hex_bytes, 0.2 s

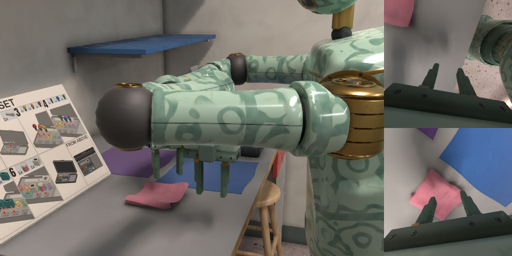R -67 408 1023, -3 100 0, 89 2 46, 55. L 38 368 820, -1 100 0, 95 0 -32, 42. Base. Camera 469, 0 27 96, 100 1 0

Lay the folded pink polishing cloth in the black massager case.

7857C57FE81B8029B17FA8008008008008008009ED800800800
